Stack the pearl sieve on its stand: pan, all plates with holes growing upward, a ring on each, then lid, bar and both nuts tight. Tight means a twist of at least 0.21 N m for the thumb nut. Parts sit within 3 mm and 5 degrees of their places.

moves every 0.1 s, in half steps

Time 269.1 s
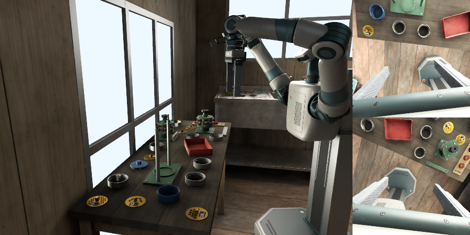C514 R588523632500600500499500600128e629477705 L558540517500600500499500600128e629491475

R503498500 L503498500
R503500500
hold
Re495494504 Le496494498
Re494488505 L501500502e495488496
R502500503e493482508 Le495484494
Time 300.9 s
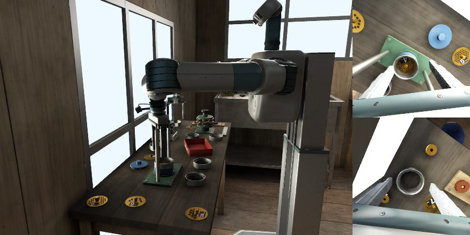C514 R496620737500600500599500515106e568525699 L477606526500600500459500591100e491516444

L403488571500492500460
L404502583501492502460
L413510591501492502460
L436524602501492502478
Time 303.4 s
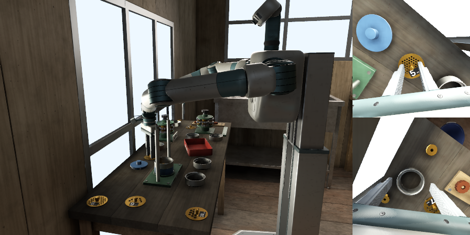C514 R496620737500600500599500515106e568525699 L464631574500600500449501586038e487535496

L503498498501500502462
hold
hold
hold
L500496497
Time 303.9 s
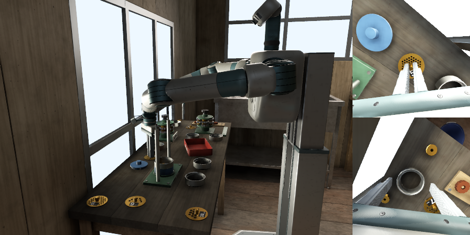C514 R496620737500600500599500515106e568525699 L464631573500600500449500586011e486535496

L501484494
L503468488
L507448465
L512436439
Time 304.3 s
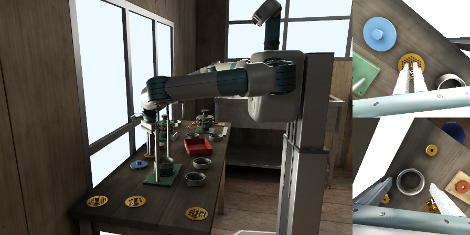C514 R496621737500600500599500515106e568525699 L465625571499600500449500586011e486532493

L518430413
R502494496 L521430397
L525432389
L529436387
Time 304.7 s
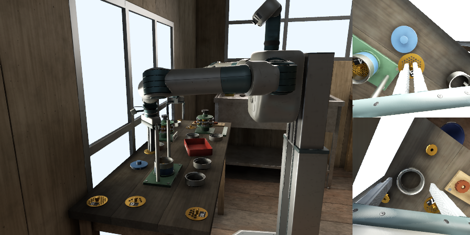C514 R496620737500600500599500515106e568525699 L468614554499600501449499586011e484524476

L536446387e511456393
L545458385e517464391
L553474384e522472392
Re489500496 L562488385
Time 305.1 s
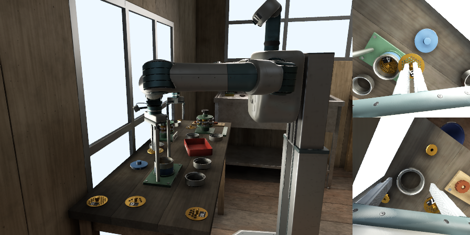C514 R496620737500600500599500515106e568525699 L475608536499600500449499586011e487517457

L563500397
L558508413
L544518438
L527522463
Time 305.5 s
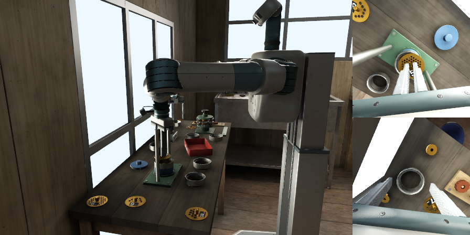C514 R496620737500600500599500515106e568524699 L483610522499600500449499586011e491516442

L514518482499500498500
hold
hold
hold
hold
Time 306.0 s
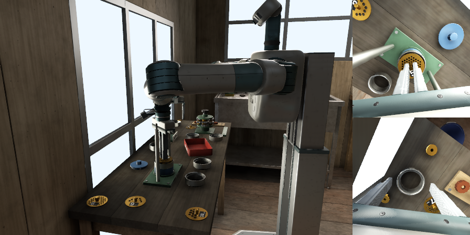C514 R496620737500600500599500515106e568524699 L484612521500600500449500586011e492518441

R502510496 L502500499
R501526494 L500504497
R501538494 L500510497
R500540497 L500514497
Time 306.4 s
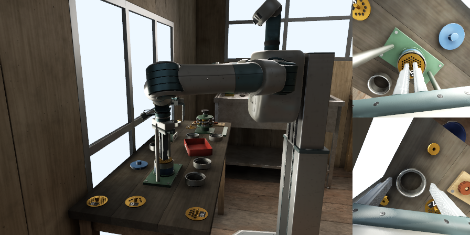C514 R496625737500600500599500515106e567526699 L484613521500600500449500586011e492518441

R503532498 L502514499
R502522496 L503512498
R502510496 L503508498
hold
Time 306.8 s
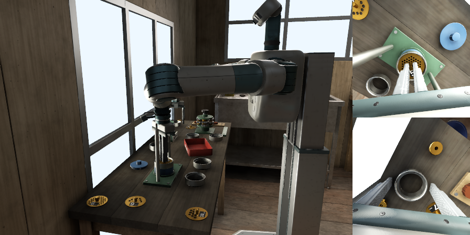C514 R496629737500600500599500515106e565529698 L484615521500600500449500586011e492520441

hold
hold
R502496499501502502460 L502498499500500500517
R502496499500502500460
R503496498500500500460
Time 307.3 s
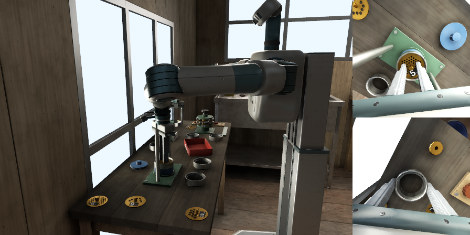C514 R496629737500600500599500514085e565529698 L484615521500600500449500586028e492520441

R503496498500500500490
R502494496500500500490 L503496498
R501480492500500500490 L503482498
R498460484 L500464500
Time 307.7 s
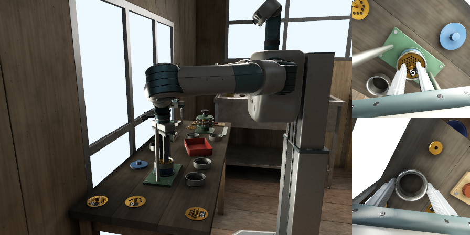C514 R496629736500600500599500514085e565528698 L484614521500600500449500586028e492520441

R492438456 L491448504
R485424426 L477442512
R481418400500498500500 L447454529
R477416385 L418472540
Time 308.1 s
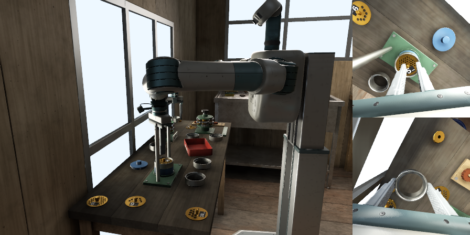C514 R493616724500600500599500515085e570522700 L479606524500600500449500586028e491515442

R477418381 L394492531
R474420380498498501500 L386504510500500500510
R475420379e491464494 L391514466e495514504
R476418376500498500500 L402520428501500502500e508514474
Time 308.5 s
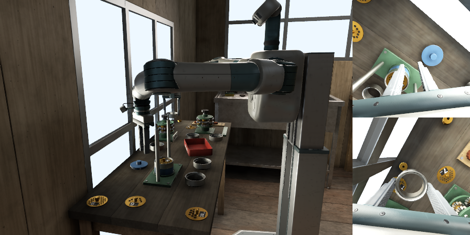C514 R489605708500600500599500516085e573516701 L463606526501600499449501586038e489516448

R476416376500498500500 L414524397
R476418376499496498500 L425526384
R476418376 L428526379
R476424376e455464479 L431526379
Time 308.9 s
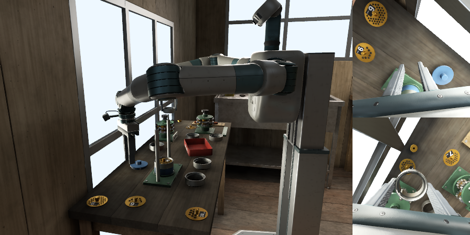C514 R485591685500600500598500517085e569511699 L447611506501600500449500586038e492519439

R474440373e443464473 L433526378
R473458366500498500500e437470469 L434526377
R471478360e428476463 L433526375
R472488357e422482458 L434528377
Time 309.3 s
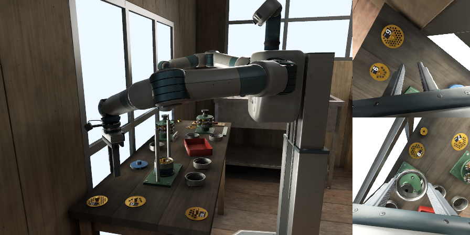C514 R480584663500600501598500518085e560505695 L436616486501600500449500586038e496523432

R472494357498496501500e418486453 L435526381
R470498358e412486445 L441524392
R470498358e412488441 L453518413
R472500357e409488433 L468514437
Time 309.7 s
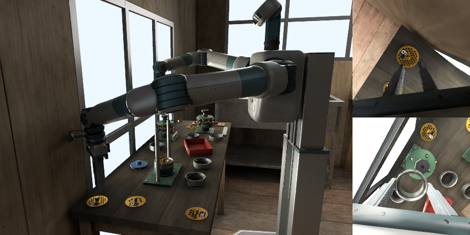C514 R475584639500600501598500520085e547503687 L426620469501600500449500586038e497526429

R472502357498498501500e409488428 L484506465
R473506359
R473508359499496498500
R471508360 L502498499
